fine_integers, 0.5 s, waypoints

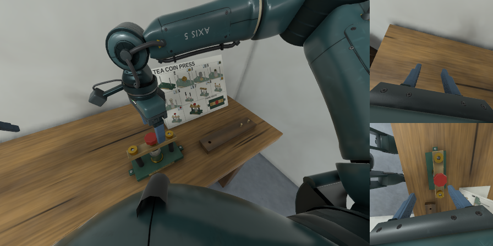R 357 33 229, 0 0 -100, 89 46 1, 80. L 449 497 206, 55 19 -81, 34 -94 1, 50. Base. Head -11 46. Camera 108 -15 498, 68 -13 -72, -18 -98 0
35730,3264,22910,16265,26865,92,8021,44947,49708,20644,-28571,-4996,-9232,5041,0,0,0,-1841,8046

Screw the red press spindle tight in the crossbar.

33692,1459,25359,14793,27662,10,8021,44959,49730,20658,-28568,-4998,-9229,5041,4,11,2,-1828,8043
